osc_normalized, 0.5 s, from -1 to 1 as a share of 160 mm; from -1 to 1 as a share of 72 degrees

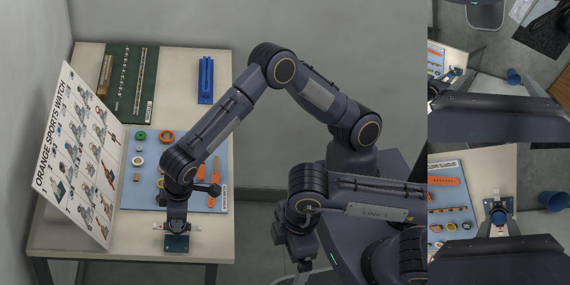R 558 -88 79, 0 0 -100, 26 96 0, 33. L 400 198 321, 0 0 -100, 0 100 0, 110. Base. Camera 763 766 1384, -21 -63 -75, -97 25 6

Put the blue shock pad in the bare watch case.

[0.000, 0.002, -0.008, 0.000, 0.000, 0.000, 0.31, 0.000, 0.000, 0.000, 0.000, 0.000, 0.000, -1.00, 0.000, 0.000, 0.000]
